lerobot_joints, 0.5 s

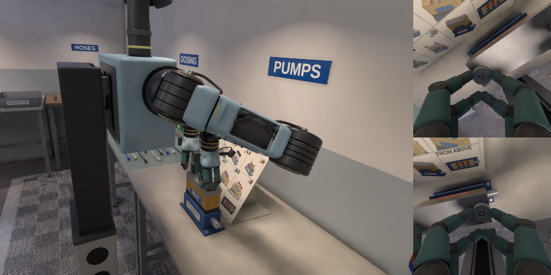R joints 66 35 -97 136 -119 90 24, 252 -68 976, 0 0 -100, -21 -98 0, 22, tips 19 -19 130, 19 19 131, -19 5 125, -19 -5 125. L joints 84 33 -112 136 -111 77 -19, 256 75 975, 0 0 -100, -58 -81 0, 22, tips 20 18 130, 19 -20 131, -19 -5 126, -19 4 125. Torso joints 806. Base. Camera -144 -723 1410, 48 82 -32, 87 -49 5
{"right_j1.pos": 65.9, "right_j2.pos": 35.0, "right_j3.pos": -96.9, "right_j4.pos": 135.6, "right_j5.pos": -118.6, "right_j6.pos": 90.1, "right_j7.pos": 23.9, "right_grip.pos": 19, "right_thumb_x.pos": 18.7, "right_thumb_y.pos": -19.2, "right_thumb_z.pos": 130.4, "right_index_x.pos": 18.6, "right_index_y.pos": 18.7, "right_index_z.pos": 130.7, "right_middle_x.pos": -18.6, "right_middle_y.pos": 4.9, "right_middle_z.pos": 125.1, "right_ring_x.pos": -18.6, "right_ring_y.pos": -4.7, "right_ring_z.pos": 125.2, "left_j1.pos": 84.2, "left_j2.pos": 32.9, "left_j3.pos": -111.7, "left_j4.pos": 135.9, "left_j5.pos": -111.5, "left_j6.pos": 76.9, "left_j7.pos": -19.2, "left_grip.pos": 19, "left_thumb_x.pos": 19.7, "left_thumb_y.pos": 18.3, "left_thumb_z.pos": 130.5, "left_index_x.pos": 18.6, "left_index_y.pos": -19.5, "left_index_z.pos": 131.2, "left_middle_x.pos": -18.6, "left_middle_y.pos": -5.5, "left_middle_z.pos": 125.6, "left_ring_x.pos": -18.6, "left_ring_y.pos": 4.0, "left_ring_z.pos": 125.4, "t1.pos": 805.5, "forward.pos": 0.0, "left.pos": 0.0, "turn_left.pos": 0.0}

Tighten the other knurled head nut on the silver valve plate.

{"right_j1.pos": 63.7, "right_j2.pos": 34.0, "right_j3.pos": -94.4, "right_j4.pos": 134.5, "right_j5.pos": -118.8, "right_j6.pos": 91.9, "right_j7.pos": 39.8, "right_grip.pos": 6, "right_thumb_x.pos": 19.3, "right_thumb_y.pos": 10.9, "right_thumb_z.pos": 114.3, "right_index_x.pos": 16.6, "right_index_y.pos": -24.2, "right_index_z.pos": 99.8, "right_middle_x.pos": -18.6, "right_middle_y.pos": -20.8, "right_middle_z.pos": 105.4, "right_ring_x.pos": -18.6, "right_ring_y.pos": 20.5, "right_ring_z.pos": 105.6, "left_j1.pos": 86.0, "left_j2.pos": 33.9, "left_j3.pos": -112.8, "left_j4.pos": 136.0, "left_j5.pos": -110.7, "left_j6.pos": 75.3, "left_j7.pos": -36.5, "left_grip.pos": 6, "left_thumb_x.pos": 18.7, "left_thumb_y.pos": -13.8, "left_thumb_z.pos": 112.5, "left_index_x.pos": 17.6, "left_index_y.pos": 27.2, "left_index_z.pos": 96.3, "left_middle_x.pos": -18.6, "left_middle_y.pos": 22.6, "left_middle_z.pos": 103.7, "left_ring_x.pos": -18.6, "left_ring_y.pos": -23.8, "left_ring_z.pos": 103.2, "t1.pos": 805.8, "forward.pos": -0.1, "left.pos": 0.1, "turn_left.pos": 0.0}
